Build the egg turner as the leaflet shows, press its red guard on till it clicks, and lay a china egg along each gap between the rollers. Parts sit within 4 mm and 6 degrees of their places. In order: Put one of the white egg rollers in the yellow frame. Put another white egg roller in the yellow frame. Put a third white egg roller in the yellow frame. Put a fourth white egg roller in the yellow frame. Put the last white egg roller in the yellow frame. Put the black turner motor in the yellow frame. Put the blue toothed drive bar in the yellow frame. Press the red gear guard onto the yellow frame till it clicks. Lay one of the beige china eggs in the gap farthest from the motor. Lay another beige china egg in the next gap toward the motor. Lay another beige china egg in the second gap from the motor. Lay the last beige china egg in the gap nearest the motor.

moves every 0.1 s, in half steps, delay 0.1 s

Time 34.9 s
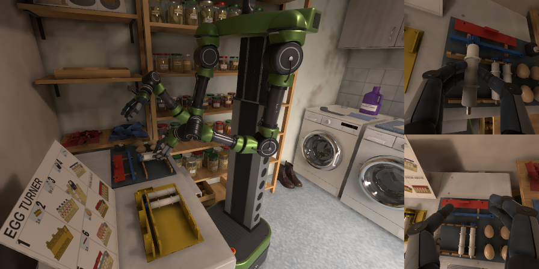C522 R410570481440571463448500585065t500458645i512540647m488540647e491593535 L448610457432572490462476589016t500518645i512484646m488484647e576594457

L546498377
L544498376
L544500376
L544500376
L546500377
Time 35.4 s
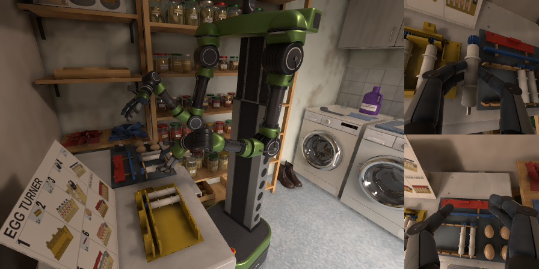C522 R410570481440571463448500585065t500458645i512540647m488540647e491593535 L458610427431572491462475589016t500518645i512484646m488484647e578594456

L546498377
L544498376
L544498376
L543500377
L542508386
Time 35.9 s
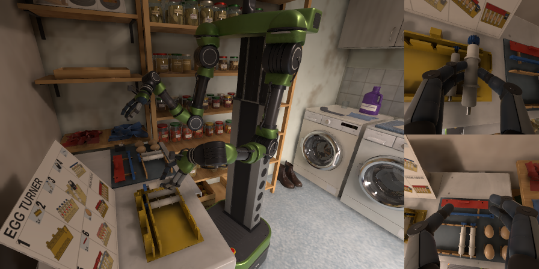C522 R410570481440571463448500585065t500458645i512540647m488540647e491593535 L468610400431572491462475589016t500518645i512484646m488484647e573594450

L537514400
L526526431
L515534462
L506528487
hold
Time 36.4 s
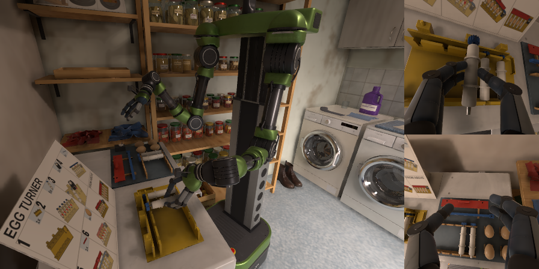C522 R410570481440571463448500585065t500458645i512540647m488540647e491593535 L474615383431572491462475589016t500518645i512484646m488484647e569592441

L502502501
hold
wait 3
L501502503498498503500
L502506504496496507500
L501510506495494511500
